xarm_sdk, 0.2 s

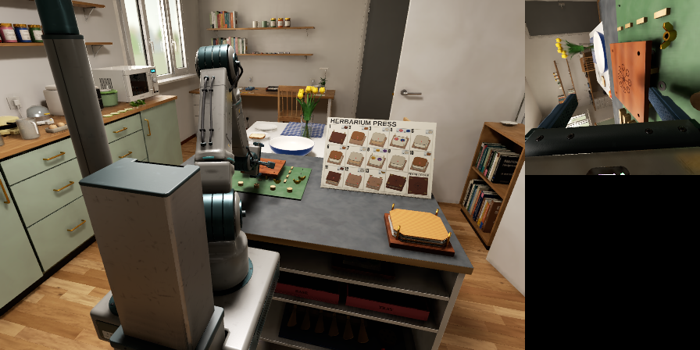R 646 68 107, 94 -1 -34, -34 1 -94, 110. Base. Camera -451 -258 560, 87 25 -42, 27 -96 -1
arm.set_servo_cartesian([646.4, 67.8, 106.9, -110.0, 0.5, -90.8])
arm.set_gripper_position(850)
base.move(0.0, 0.0, 0.0)

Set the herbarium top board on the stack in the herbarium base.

arm.set_servo_cartesian([656.2, 67.4, 90.5, -110.0, 0.5, -90.8])
